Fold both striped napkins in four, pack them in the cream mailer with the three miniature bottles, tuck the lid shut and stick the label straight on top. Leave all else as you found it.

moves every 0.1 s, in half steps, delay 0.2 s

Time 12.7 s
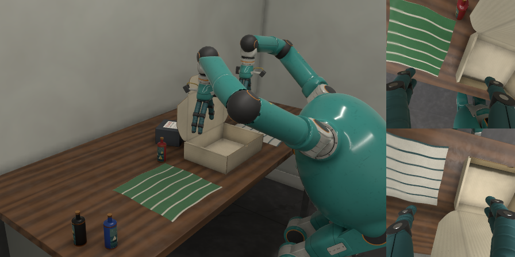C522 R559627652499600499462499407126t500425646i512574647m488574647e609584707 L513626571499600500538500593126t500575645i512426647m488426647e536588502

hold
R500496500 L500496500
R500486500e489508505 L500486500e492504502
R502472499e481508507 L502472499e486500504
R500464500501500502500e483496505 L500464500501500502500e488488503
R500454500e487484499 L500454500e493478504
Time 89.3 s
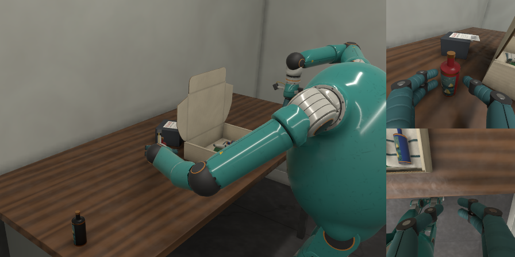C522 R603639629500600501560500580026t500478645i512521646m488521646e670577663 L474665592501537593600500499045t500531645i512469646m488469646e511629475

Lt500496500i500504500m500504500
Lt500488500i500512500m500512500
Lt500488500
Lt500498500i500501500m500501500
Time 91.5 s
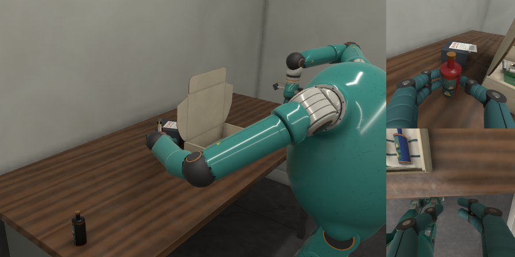C522 R603639629500600501560500580026t500478645i512521646m488521646e670577663 L474654593501537593600500499030t500523644i512476646m488476646e507621472

L508456457474498487500
L541466448462496480500
L571482444449492473500
L587492451443488470500
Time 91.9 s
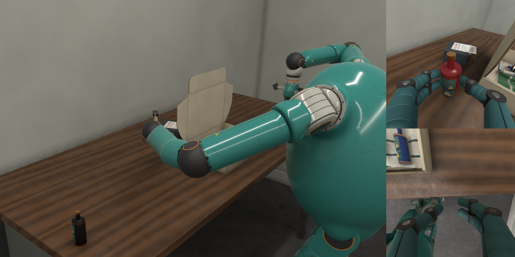C522 R603639629500600501560500580026t500478645i512521646m488521646e670577663 L474645585503549587600493501030t500523644i512476646m488476646e502603465

L594496460441486470500
L599496486439478472500
L598494518439468478500
L599494544440462482500
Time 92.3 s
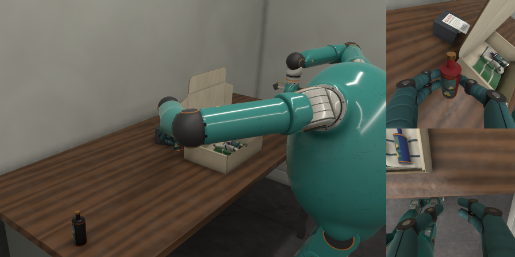C522 R603639629500600501560500580026t500478645i512521646m488521646e670577663 L493644575509580560595475518030t500523644i512476646m488476646e499585469

L599494560438458484500
L596494569438456486500
L594498569442456488500
L584512558451462489500
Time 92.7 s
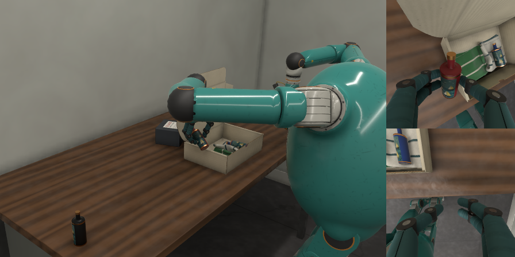C522 R603639629500600501560499580026t500478645i512521646m488521646e670577663 L515644584510597521581480556030t500523644i512476646m488476646e497580503

L565534544461472492500
L535560529475482495500
L514582515490492497500
L501588506
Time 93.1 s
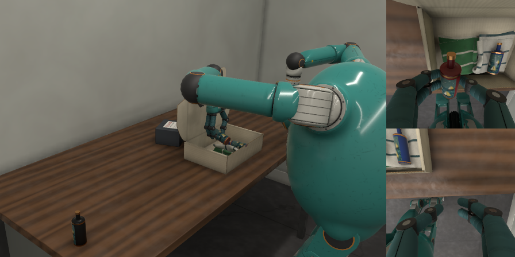C522 R603639629500600501560499580026t500478645i512521646m488521646e670577663 L532649595516598490562498578030t500523644i512476646m488476646e507584529

L496576504
L496556502t500490497i500509498m500508498
L500532502t500501500i500501500m500501500
L500514500500498500500t500501500i500499500m500499500
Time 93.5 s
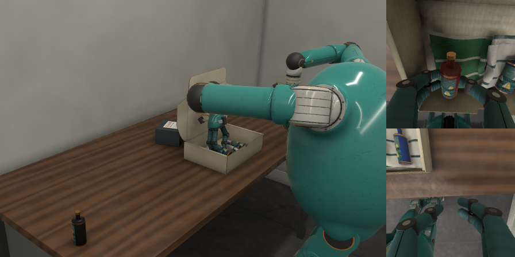C522 R603639629500600501560500580026t500478645i512521646m488521646e670577663 L532666596517598487561500580030t500523644i512476646m488476646e509594531

Lt500502500i500497500m500497500
Lt500503500i500496500m500496500
Lt500507500i500494500m500493500
Lt500507500
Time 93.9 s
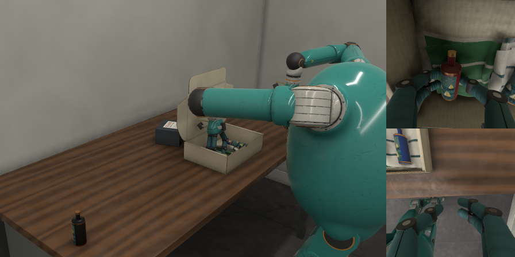C522 R603639629500600501560500580026t500478645i512521646m488521646e670577663 L532669596517598487560500580035t500526645i512473646m488474646e509595532

Lt500505501i500496500
hold
hold
Lt500501500m500499501
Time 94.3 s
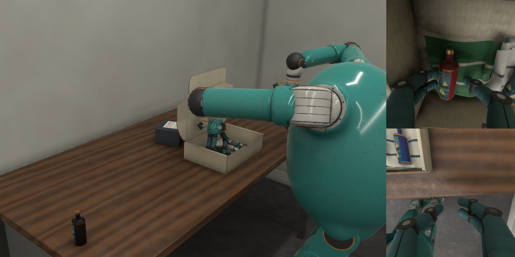C522 R603639629500600501560500580026t500478645i512521646m488521646e670577663 L532669596517598488560500580048t500533645i512468646m488468646e509595531

L500496500
L500482498
L502464496
L505436493
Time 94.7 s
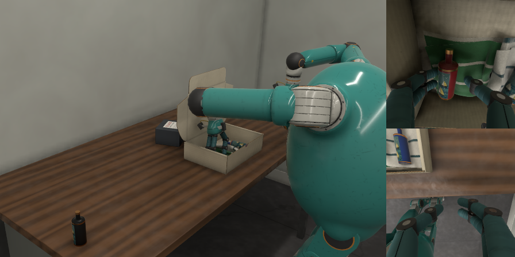C522 R603639629500600501560500580026t500478645i512521646m488521646e670577663 L532668596517598488560500580050t500534645i512468646m488467647e509594531

L507416489500500502500e487444489
L494418477501496508500
L477436456500490516500t500504500i500495500m500496500
L455464430499484526500t500507500i500492500m500493500
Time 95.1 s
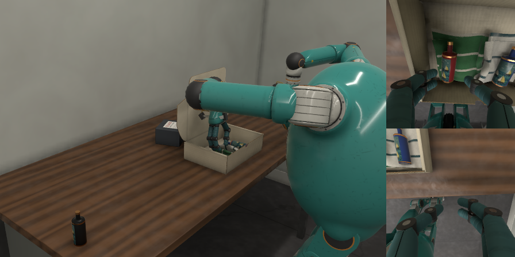C522 R603639629500600501560500580026t500478645i512521646m488521646e670577663 L533653594515598488560500580050t500534645i512467646m488467647e506583527

L436488410498478536500
L427504399498474542500i500496500
L423508395501472544500
L421510396501474544500
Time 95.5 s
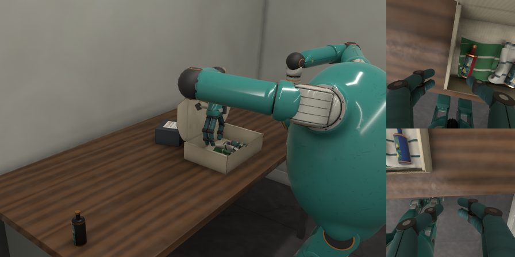C522 R603639629500600501560500580026t500478645i512521646m488521646e670577663 L521647578494599489546513588063t500540645i512461646m488461647e500574512

L421512396499474546500
L421514396499472546500
L421512396499472544500
L421512396499472544500e498500442
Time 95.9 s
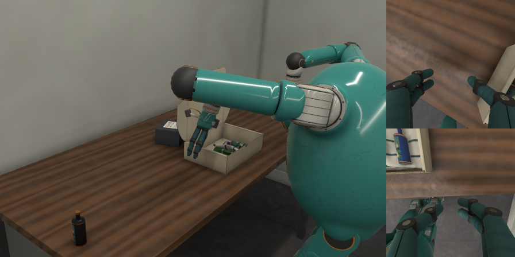C522 R603639629500600501560500580026t500478645i512521646m488521646e670577663 L502649554463592485520523595064t500541645i512460646m488460647e497571495

L421512398499474546500e501506448
L421512398499474546500e501514448
L421514396499474546500e501520452
L419514396499472546500e501524456
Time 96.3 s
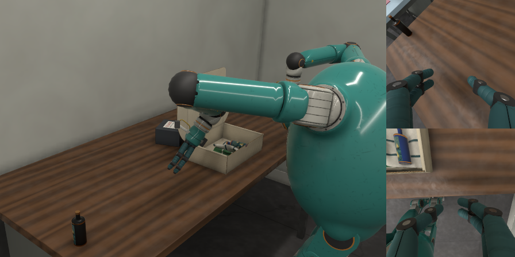C522 R603639629500600501560500580026t500478645i512521646m488521646e670577663 L484651531438575475491525596064t500541645i512460646m488460647e497573482

L419512398501472546500e504526459
L419514400501474546500e504528465
L419514398499474546500e505530473
L422516404500476542500e504532479
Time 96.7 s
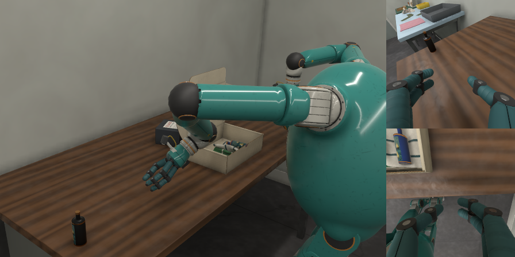C522 R603639629500600501560500580026t500478645i512521646m488521646e670577663 L465654508423550460463516591064t500541645i512460646m488460647e498578473

L425518411500478538500e503534486
L434526426499484526500e501534494
L446526447500492516500
L464524467501496508500
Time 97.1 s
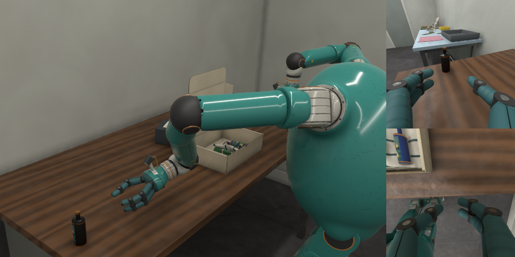C522 R603639629500600501560500580026t500478645i512521646m488521646e670577663 L448657487420526446444502583064t500541645i512460646m488460647e498585469

L478518484
L489510495
hold
hold
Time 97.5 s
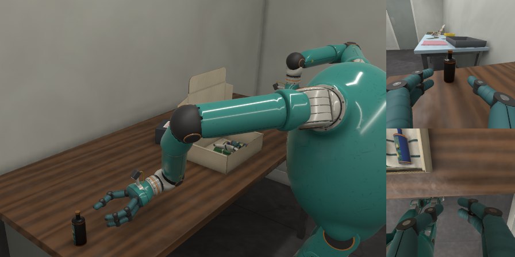C522 R603639629500600501560500580026t500478645i512521646m488521646e670577663 L441662480421522443442499581064t500541645i512460646m488460647e498589469

hold
L493500495
L487502489500500498500
L478506482
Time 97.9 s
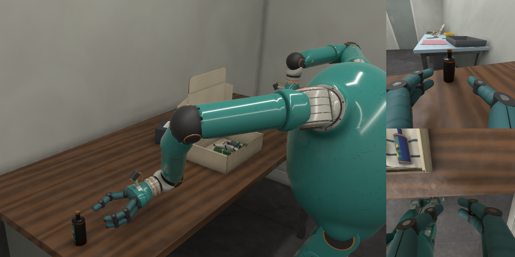C522 R603639629500600501560500580026t500478645i512521646m488521646e670577663 L441662480420522444442499581064t500541645i512460646m488460647e499589469

L472510479t500496500i500504500m500504500
L469510477t500495500i500505500m500505500
L469508477t500495500i500505500m500505500
L469508477i500502500
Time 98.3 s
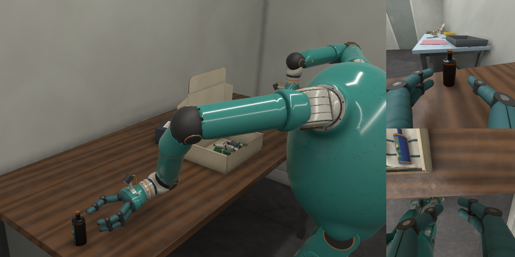C522 R603639629500600501560500580026t500478645i512521646m488521646e670577663 L435663476421523443442500581061t500539645i512462647m488462647e499590468

L474508481t500490498i500508499m500508498
L480506486t500496500i500503500m500503500
L487502491t500501500i500500501m500499500
L494500497i500498501m500497501
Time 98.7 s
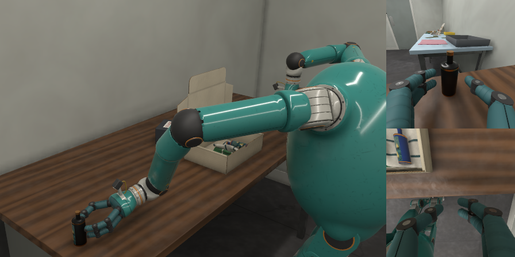C522 R603639629500600501560500580026t500478645i512521646m488521646e670577663 L429665471421523443442500581046t500532645i512468646m488468646e499591467

hold
hold
Lt500492501i500509500m500509500
Lt500489501i500513500m500512500
Lt500488500m500512499
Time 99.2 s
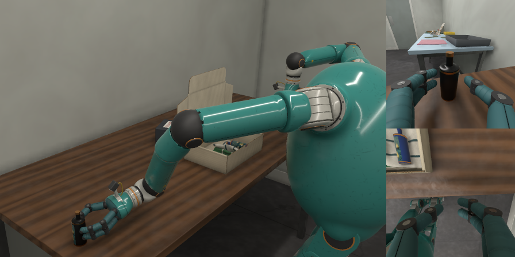C522 R603639629500600501560500580026t500478645i512521646m488521646e670577663 L428665470421523444442500581050t500534645i512467647m488466647e499591467

Lt500494499i500505499m500505499
Lt500488495i500510496m500509497
Lt500480492i500516494m500515495
L500494500t500479491i500517494m500517494
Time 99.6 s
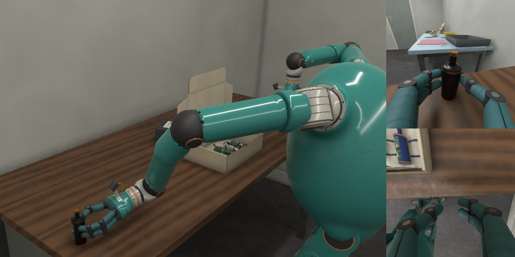C522 R603639629500600501560500580026t500478645i512521646m488521646e670577663 L428665470421523444442500581032t500525646i512476647m488476647e499591467

L500486500t500479492i500517494m500517495
L500472500
L500458500
L500454498
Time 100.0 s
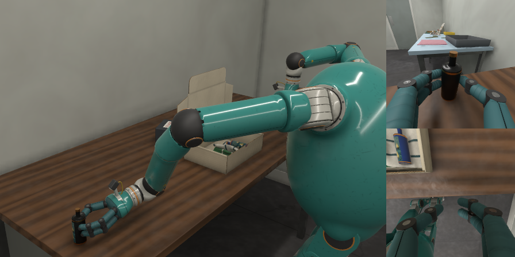C522 R603639629500600501560500580026t500478645i512521646m488521646e670577663 L428663471421523444442500582030t500524645i512477646m488477646e499589466

L500466500
L500480500
hold
hold
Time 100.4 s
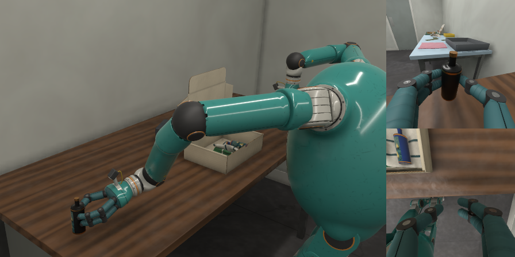C522 R603639629500600501560500580026t500478645i512521646m488521646e670577663 L428655470421523444442500582030t500524645i512477646m488477646e500583463

hold
L514498517499502494500e499488506
L530496537499506486500
L553494563500512478500
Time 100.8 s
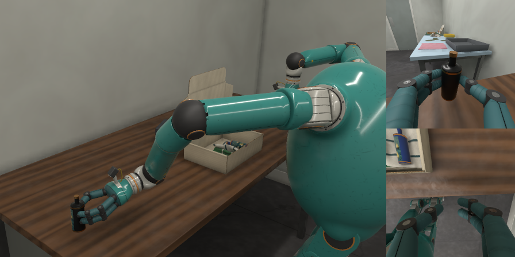C522 R603639629500600501560500580026t500478645i512521646m488521646e670577663 L428654471421523444442500582030t500524645i512477646m488477646e500582463

L571492583499518472500
L582488598500520466500
L587490604500520464500e496470521
L587490608500522464500e493472533
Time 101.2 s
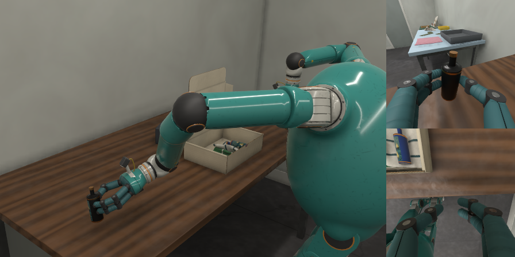C522 R603639629500600501560500580026t500478645i512521646m488521646e670577663 L441653486420537452453510587030t500524645i512477646m488477646e500576463

L587490606498522464500e492478539
L587488606498520462500e491482545
L585488608500520462500e491482553
L585490608500522462500e492484559
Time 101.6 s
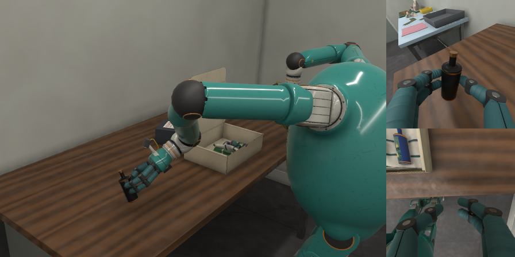C522 R603639629500600501560500580026t500478645i512521646m488521646e670577663 L461651510427558465472521594030t500524645i512477646m488477646e499571472

L588490610500522462500e493486565
L587490608500520462500e495490571
L583488606500520464500e499492572
L584490608500522464500e504496574
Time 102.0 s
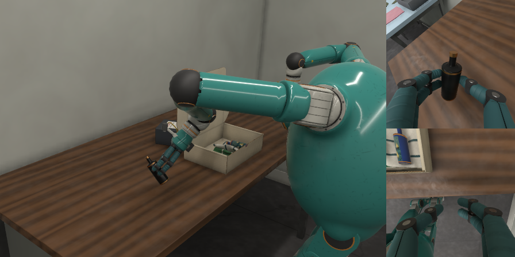C522 R603639629500600501560500580026t500478645i512521646m488521646e670577663 L481649534441577476495527596030t500524645i512477646m488477646e497568486

L585492608500522462500e506500578
L585490606500520462500
L585492606500520464500
L584488608502522464500
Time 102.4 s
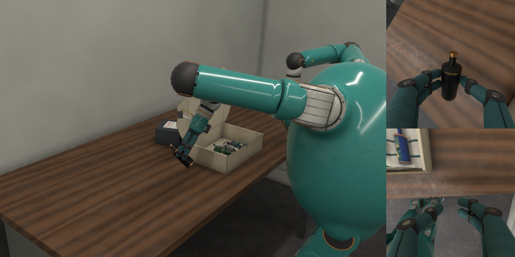C522 R603639629500600501560500580026t500478645i512521646m488521646e670578663 L500647557462591483518525595030t500524645i512477646m488477646e498568504

L584490608500522464500
L584492608500522464500
L583492606500522464500
L581494604502520464500
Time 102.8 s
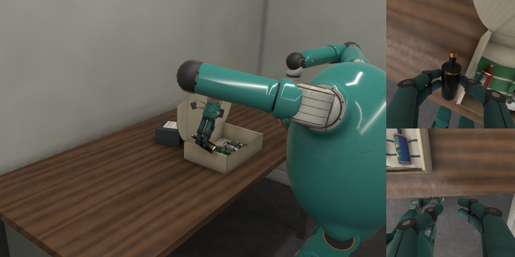C522 R603639629500600501560499580026t500478645i512521646m488521646e670577663 L520645582486598487540518590030t500524645i512477646m488477646e504573523

L577500599502520466500
L563522580501516474500
L542546558500510482500
L520570534501506490500
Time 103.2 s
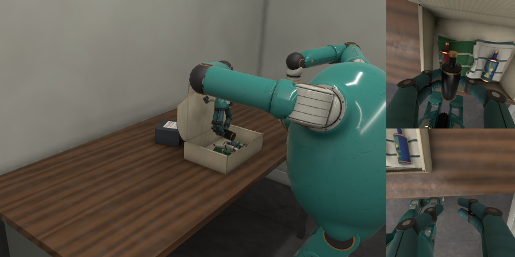C522 R603639629500600501560499580026t500478645i512521646m488521646e670577663 L538645604511599487557505582030t500524645i512477646m488477646e514580541

R500500500 L503582514
L496578504502500500500
L496562500t500485495i500513496m500513496
L496540500t500495499i500505499m500505499
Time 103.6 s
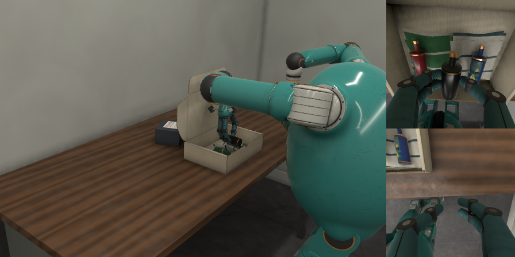C522 R603639629500600501560500580026t500478645i512521646m488521646e670577663 L542661610517598486560501580030t500524645i512477646m488477646e520591546

L500520500t500501500i500499500m500499500
L500508500t500502500i500498500m500498500
Lt500503500i500497500m500497500
Lt500503500i500496500m500496500
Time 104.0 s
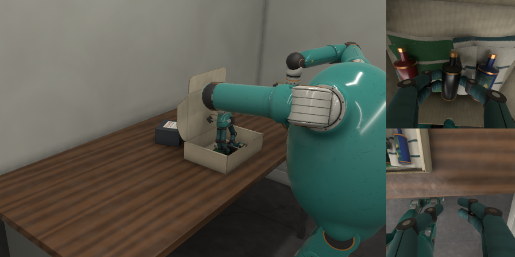C522 R603639629500600501560500580026t500478645i512521646m488521646e670577663 L542668610517598487560500580033t500526645i512476647m488475647e520594546

L500498500t500507500i500492500m500492500
Lm500494500
hold
hold
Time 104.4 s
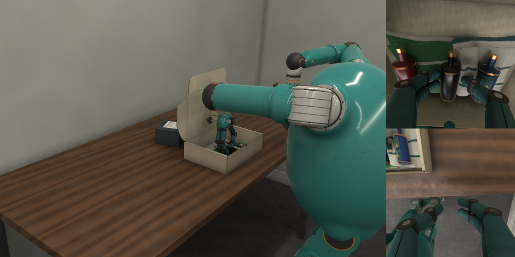C522 R603639629500600501560500580026t500478645i512521646m488521646e670577663 L542668610517598487560501580044t500531645i512470647m488469647e520594546

Lt500501500
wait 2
E492499
E468495
E435491
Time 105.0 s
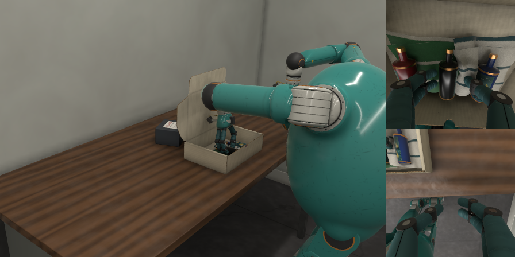C522 R603639629500600501560500580026t500478645i512521646m488521646e670577663 L542668610517598487560500580050t500534645i512467647m488467647e520594546

E405487
E390485
E394486
E417489
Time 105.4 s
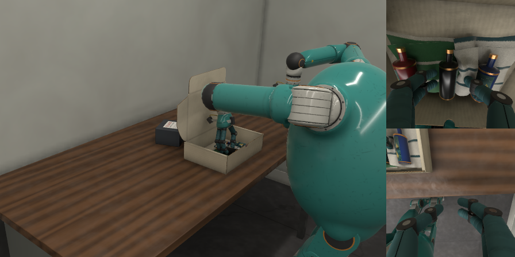C522 R603639629500600501560500580026t500478645i512521646m488521646e670577663 L542668610517598487560500580050t500534645i512467647m488467647e520594546

hold
hold
hold
hold
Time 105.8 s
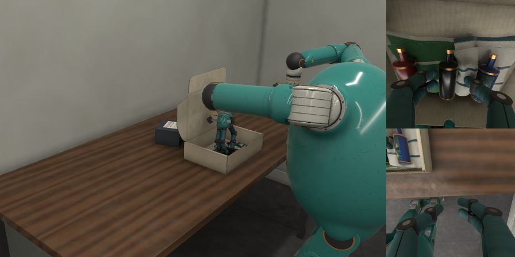C522 R603639629500600501560500580026t500478645i512521646m488521646e670577663 L542668610517598487560501580050t500534645i512467647m488467647e520594546

hold
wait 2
R493494504494506500500t500497500i500503500m500503500 L501484499
R481486509489512497500 L503466497
R467474517482520498500 L506440495
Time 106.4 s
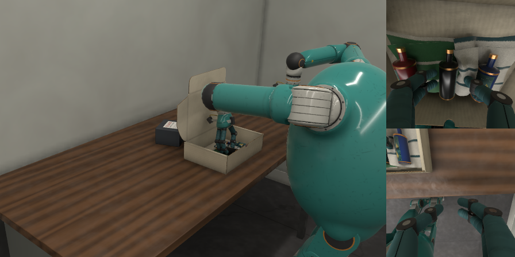C522 R603639629500600500561500580026t500478645i512521646m488521646e670577663 L542668610517598487560501580050t500534645i512467647m488467647e520594545

R457468524476528498500 L509418492501502499500
R449462528472532496500 L503404483504508496500
R448460529469534496500 L497402473509516492500t500496500i500504500m500504500
R447460528469534496500 L485402457518526487500t500495500i500505500m500505500e450452434
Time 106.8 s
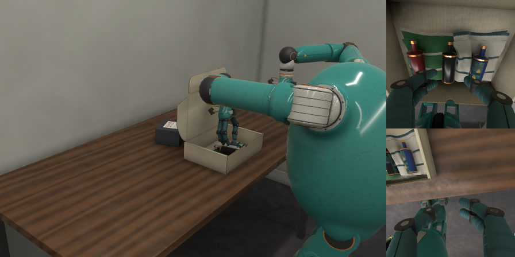C522 R595633633501599484574510567032t500475645i512524646m488524646e665579664 L543653609517598488561499579050t500534645i512467647m488467647e516584542

R447458528469534496500 L474400442525536480500i500505500m500505500
R447460528470534495500 L467402435528544477500t500495500i500505500m500505500
R449462528472534496500 L466404434531548477500t500498500i500502500m500501500
R449460528470534497500 L466402434532548476500t500494499i500505499m500504499
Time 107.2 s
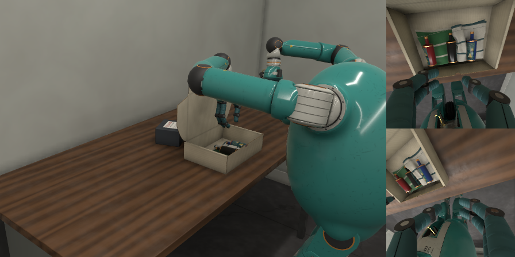C522 R583623638497592461589521541032t500475645i512524646m488524646e658582665 L539630599526597498576481562041t500529645i512471647m488472647e504576524

R448460529469534496500 L466400434531548474500t500498500i500503500m500503500
R448460529469534496500 L464402435529546476500t500494499i500506499m500506499
R449462528470534497500 L461408438532546479500t500500501i500501500m500501500
R448460526470534497500 L454426450534544487500
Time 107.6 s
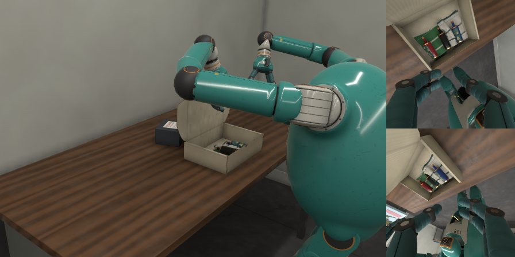C522 R571614644487581442596524512032t500475645i512524646m488524646e650584666 L532608584544590509586456524032t500525645i512476646m488476646e498574504

R448460526469534496500 L443452465538538497500
R448460526469534496500 L425490490545530513500t500501500
R449462525469534496500 L410524509550522527500
R449462525470534497500 L403542522555518533500e496532452
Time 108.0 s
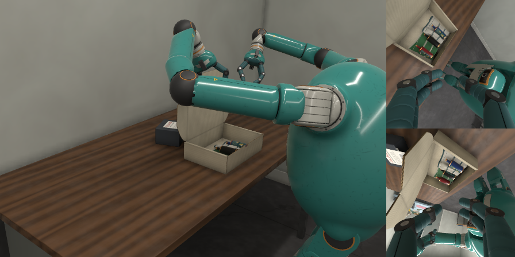C522 R560605650473566430596520481032t500475645i512524646m488524646e643586666 L521594574552583519585450483031t500525646i512477646m488477646e496576494

R451460526470534497500 L400548527558516536500
R452462525470534497500 L403550527557514538500
R455464522473530498500 L410546523551512535500
R465474516480522496500 L431536517540510526500
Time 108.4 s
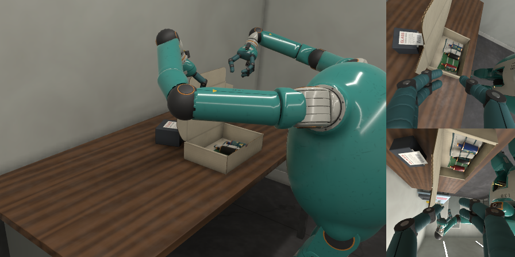C522 R548596655455550426588509454032t500475645i512524646m488524646e638586666 L499603580535581548589486457031t500525646i512477646m488477646e496585483

R478484512487516498500 L456522514526506517500
R491492505 L480510508514502509500
R499498501497502500500 L494504503
R500500500
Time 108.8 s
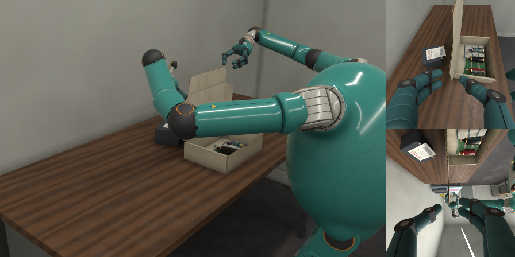C522 R541591659445541427580500440032t500475645i512524646m488524646e636586666 L485610584526571566586513451031t500525646i512477646m488477646e497592479

hold
hold
hold
R496504493501500501500
R491508481t500503500i500497500m500497500
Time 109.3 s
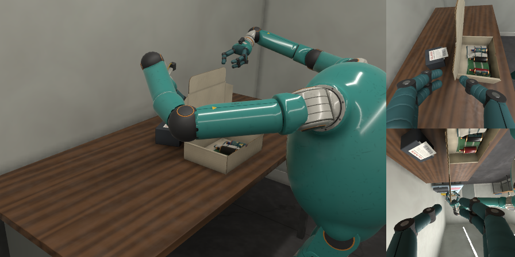C522 R541590659445541427580500440032t500475645i512524646m488524646e636586666 L485610584525571566586514452031t500525646i512477646m488477646e497592479

R483516470501500501500i500498500
R475522461i500498500
R469524455t500504499i500497499m500497499
R468522456t500509497i500493498m500493498
